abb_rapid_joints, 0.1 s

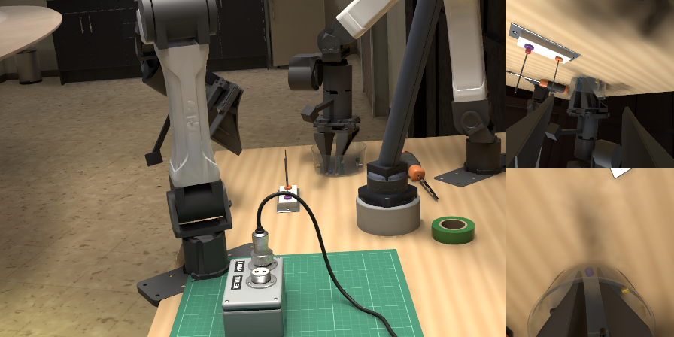R joints 35 6 125 48 83 90, 247 -87 867, -6 11 -99, 81 58 2, 17. L joints 19 -6 121 53 41 -74, 286 118 952, -11 -76 -65, 99 -15 0, 75. Camera -750 705 1301, 81 -50 -32, -55 -83 -9
T_ROB_R: MoveAbsJ [35.3,5.9,124.7,48.4,82.7,89.6], vmax, fine, tool0;
T_ROB_R: g_MoveTo 17.0;
T_ROB_L: MoveAbsJ [18.6,-6.2,121.3,52.9,41.3,-74.5], vmax, fine, tool0;
T_ROB_L: g_MoveTo 75.0;

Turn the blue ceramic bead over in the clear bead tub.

T_ROB_R: MoveAbsJ [35.6,5.7,124.3,49.1,82.7,89.9], vmax, fine, tool0;
